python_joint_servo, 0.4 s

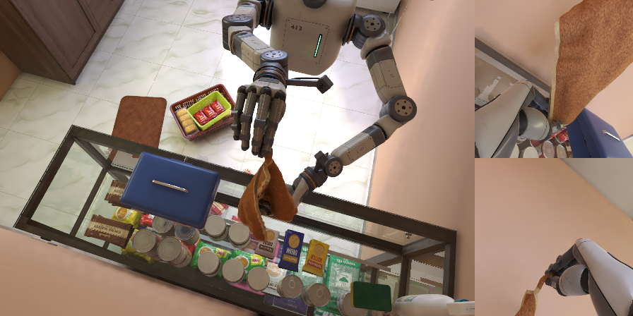R joints 119 -1 -82 36 4 -33 81, 688 6 1479, 98 8 -17, 18 0 98, 0, tips 15 41 125, 21 52 126, 5 45 125, -13 47 121, -28 49 109. L joints 77 34 -85 75 28 -4 137, 648 3 1061, 25 -95 -16, -97 -25 0, 0, tips 15 -37 125, 21 -50 126, 3 -48 125, -12 -48 122, -28 -49 109. Torso joints 554. Camera 911 46 1949, -38 -14 -91, -29 96 -3
right.servo_j([2.077, -0.012, -1.438, 0.624, 0.076, -0.577, 1.422])
right.gripper.move(0.000)
right.move_thumb(0.015, 0.041, 0.125)
right.move_index(0.021, 0.052, 0.126)
right.move_middle(0.005, 0.045, 0.125)
right.move_ring(-0.013, 0.047, 0.121)
right.move_little(-0.028, 0.049, 0.109)
left.servo_j([1.350, 0.593, -1.492, 1.306, 0.496, -0.063, 2.387])
left.gripper.move(0.000)
left.move_thumb(0.015, -0.037, 0.125)
left.move_index(0.021, -0.050, 0.126)
left.move_middle(0.003, -0.048, 0.125)
left.move_ring(-0.012, -0.048, 0.122)
left.move_little(-0.028, -0.049, 0.109)
torso.move(0.554)

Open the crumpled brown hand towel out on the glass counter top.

right.gripper.move(0.001)
right.move_thumb(0.021, 0.083, 0.100)
right.move_index(0.018, 0.026, 0.113)
right.move_middle(0.005, 0.036, 0.119)
right.move_ring(-0.012, 0.047, 0.121)
left.move_thumb(0.021, -0.080, 0.100)
left.move_index(0.018, -0.026, 0.113)
left.move_middle(0.005, -0.037, 0.119)
left.move_ring(-0.012, -0.047, 0.122)
